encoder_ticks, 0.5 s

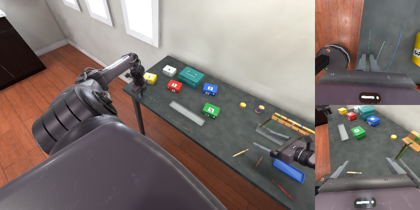R joints 62 20 -69 32 -57 31 -163, 652 -82 962, 16 80 -58, 98 -20 0, 110. L joints 19 58 -15 50 -75 -27 -18, 403 591 872, 0 0 -100, 96 27 0, 10. Torso joints 871. Camera 103 58 1573, 38 46 -80, 77 -64 0
2751,2277,1258,2417,1401,2404,193,110,2269,2713,1872,2621,1200,1746,1842,10,871

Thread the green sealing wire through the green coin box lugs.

2752,2276,1258,2416,1401,2404,193,110,2271,2712,1871,2616,1201,1746,1839,2,871
